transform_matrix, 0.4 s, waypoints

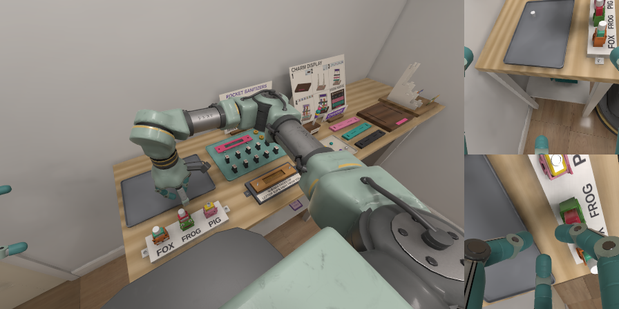R 413 -48 121, -1 0 -100, -57 82 1, 27, tips 0 -19 146, 25 10 148, -15 11 146. L 449 284 214, 28 -77 -57, -86 -47 21, 142, tips 0 82 147, 71 -41 147, -71 -41 147. Base. Camera 93 -39 579, 60 -36 -72, -51 -86 0
right matrix: -0.824 -0.567 -0.006 0.413 -0.567 0.824 0.002 -0.048 0.004 0.005 -1.000 0.121; gripper: 0.027; thumb: 0.000 -0.019 0.146; index: 0.025 0.010 0.148; middle: -0.015 0.011 0.146
left matrix: 0.429 -0.858 0.281 0.449 -0.430 -0.468 -0.772 0.284 0.794 0.211 -0.570 0.214; gripper: 0.142; thumb: 0.000 0.082 0.147; index: 0.071 -0.041 0.147; middle: -0.071 -0.041 0.147
base: 0.000 0.000 0.000

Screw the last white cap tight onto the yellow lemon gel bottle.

right matrix: -0.023 -1.000 0.002 0.496 -1.000 0.023 0.001 -0.072 -0.001 -0.002 -1.000 0.123; gripper: 0.044; thumb: 0.000 -0.030 0.146; index: 0.027 0.015 0.146; middle: -0.025 0.015 0.146
left matrix: 0.431 -0.858 0.280 0.450 -0.430 -0.468 -0.772 0.284 0.793 0.212 -0.571 0.213
